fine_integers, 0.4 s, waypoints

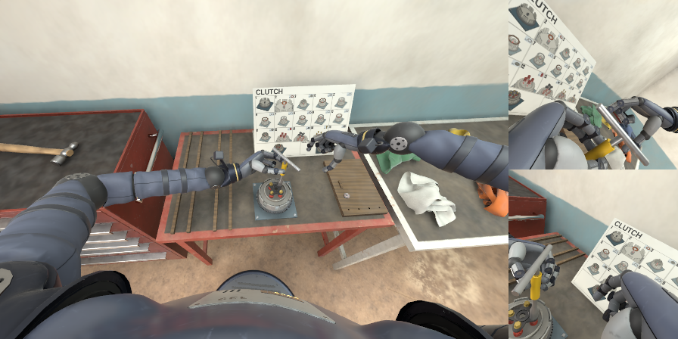R 505 -165 1015, -8 36 -93, 83 54 14, 47, tips 15 4 123, 15 90 124, 6 44 74, -10 41 66, -22 39 60. L 474 -55 998, -27 -96 0, -96 27 0, 13, tips 15 -32 125, 24 -60 126, 6 -60 126, -10 -40 66, -21 -39 59. Base. Camera 123 6 1471, 58 5 -82, 8 -100 0
50506,-16501,101514,-13296,-25376,-4170,4725,1491,436,12325,1518,8959,12373,607,4363,7425,-981,4063,6647,-2155,3880,5987,47423,-5507,99826,10054,-13287,10110,1307,1487,-3170,12523,2403,-5986,12599,646,-5969,12640,-954,-4008,6644,-2087,-3947,5901,0,0,0

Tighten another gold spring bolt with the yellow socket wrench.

50507,-16485,101525,-13295,-25378,-4170,4702,1554,403,12344,1522,8963,12371,608,4336,7445,-984,4066,6659,-2139,3886,5982,47418,-5503,99827,10053,-13286,10110,0,1700,-5345,11684,2182,-5097,12159,547,-5107,12066,-952,-4005,6232,-2087,-3947,5601,22,2,1
